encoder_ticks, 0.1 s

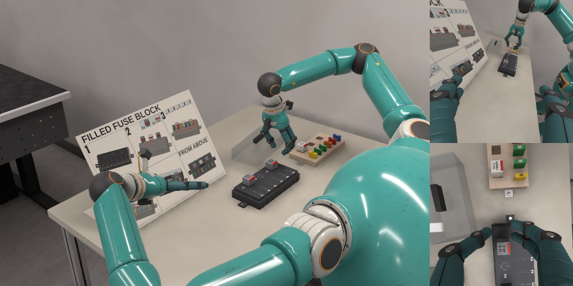R joints 139 65 -98 107 -74 93 64, 484 -186 97, 2 -25 -97, -100 -5 0, 32, tips 0 -25 145, 12 24 146, -12 24 146. L joints 18 91 27 107 147 -69 45, 439 270 196, 18 -88 -44, -94 -29 19, 126, tips 0 75 145, 12 -74 147, -12 -74 147. Torso joints 371. Base. Camera -332 859 814, 64 -60 -47, -70 -72 -4
3630,2784,935,3268,1210,3107,2779,32,0,-25,145,12,24,146,-12,24,146,2256,3087,2360,3269,3724,1267,2557,126,0,75,145,12,-74,147,-12,-74,147,371,0,0,2048

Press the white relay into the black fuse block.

3620,2871,930,3285,1188,3108,2706,35,0,-27,145,12,25,146,-12,25,146,2256,3087,2360,3269,3724,1267,2557,126,0,75,145,12,-74,147,-12,-74,147,371,0,0,2048
